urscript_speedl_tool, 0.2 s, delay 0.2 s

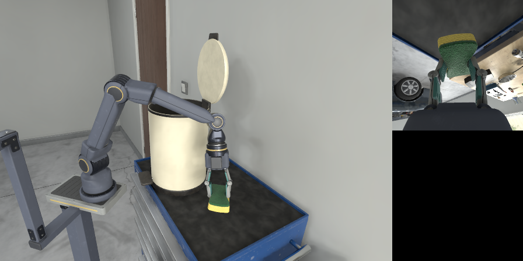R 86 447 582, 9 96 -25, 98 -13 -15, 45. Camera 589, 1 38 93, 100 -3 0

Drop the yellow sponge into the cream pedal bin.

speedl(in_tool([0.000, 0.032, -0.202, -0.21, 0.08, -0.66]), a=5)
rq_move(138)
